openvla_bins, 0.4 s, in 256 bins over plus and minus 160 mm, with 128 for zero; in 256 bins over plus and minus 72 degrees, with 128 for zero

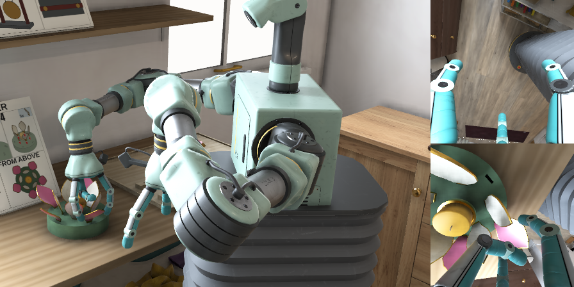R -318 170 1725, 11 98 15, 58 6 -81, 57, tips 0 28 103, 35 21 150, -34 21 149. L -83 153 1208, -6 93 35, -12 -36 93, 142, tips 0 82 147, 71 -41 147, -71 -41 147. Base. Camera 862, 6 -93 -35

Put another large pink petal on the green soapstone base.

128 128 128 128 128 128 131 128 128 128 141 133 129 113 134 129 128 128 128 128 128 128 255 128 128 128 128 128 128 128 128 128 128 128 128
